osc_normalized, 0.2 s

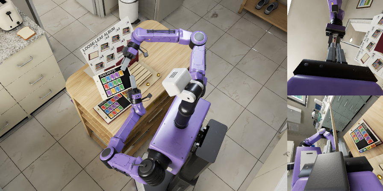R 486 -201 313, 1 90 -44, 58 -37 -73, 24. L 425 -199 261, 51 -53 67, 58 -36 -73, 7. Base. Camera 19 495 1453, 21 -45 -87, -88 -47 3

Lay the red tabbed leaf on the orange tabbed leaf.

[0.002, -0.188, 0.077, -0.007, -0.006, -0.001, 0.49, 0.008, 0.003, -0.024, 0.002, 0.038, 0.007, 1.00, 0.000, 0.000, 0.000]
